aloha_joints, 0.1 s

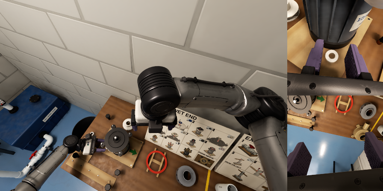R joints 78 20 -66 121 91 -113 100, 378 -31 490, 0 0 -100, 0 -100 0, 94. L joints 14 40 -42 72 120 -61 71, 409 229 69, 3 -91 -41, -100 -4 1, 40. Torso joints 520. Base. Camera 230 -1 876, 54 -1 -84, -2 -100 0
[0.238, 0.691, -0.734, 1.249, 2.101, -1.073, 1.235, 0.42, 1.366, 0.340, -1.153, 2.118, 1.582, -1.968, 1.738, 1.00, 0.520, 0.000, 0.000, 0.000]

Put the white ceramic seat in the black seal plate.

[0.244, 0.670, -0.738, 1.217, 2.096, -1.077, 1.218, 0.42, 1.366, 0.341, -1.152, 2.118, 1.582, -1.968, 1.738, 1.00, 0.520, 0.000, 0.000, 0.000]
